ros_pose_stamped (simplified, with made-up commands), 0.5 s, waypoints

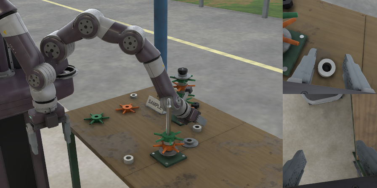R 349 25 180, 0 0 -100, 0 100 0, 94. L 337 661 49, -10 77 -64, 99 14 1, 50. Base. Camera 1242 -243 731, -76 52 -40, 57 82 -2
right_pose: {position: {x: 0.3488, y: 0.0250, z: 0.1797}, orientation: {x: 0.000, y: -1.000, z: 0.001, w: 0.001}}
right_gripper: {position: 0.0940}
left_pose: {position: {x: 0.3370, y: 0.6608, z: 0.0495}, orientation: {x: -0.592, y: -0.684, z: -0.283, w: 0.320}}
left_gripper: {position: 0.0499}
base: {forward: 0.0000, left: 0.0000, turn_left: 0.000}

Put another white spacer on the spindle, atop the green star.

right_pose: {position: {x: 0.3489, y: 0.0250, z: 0.1797}, orientation: {x: 0.000, y: -1.000, z: 0.001, w: 0.001}}
left_pose: {position: {x: 0.3361, y: 0.6590, z: 0.0231}, orientation: {x: -0.593, y: -0.683, z: -0.283, w: 0.319}}
base: {forward: 0.0001, left: 0.0000, turn_left: 0.000}
